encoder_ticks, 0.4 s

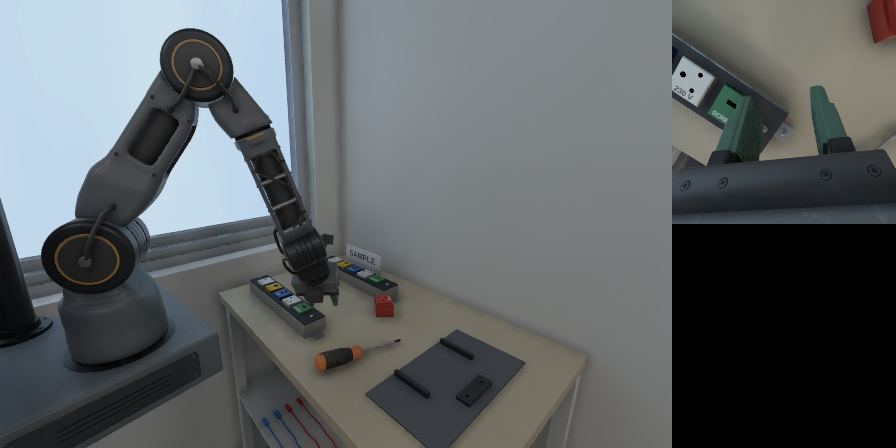R joints 29 27 133 92 27 28, 436 -107 84, 50 25 -83, 56 -83 8, 46. Torso joints 520. Base. Camera -28 -588 438, 70 66 -26, 68 -73 -2
2373,2357,3563,3099,2358,2371,46,520,0,0,2048

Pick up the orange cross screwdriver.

2462,2344,3621,3329,2337,2362,46,520,0,0,2048
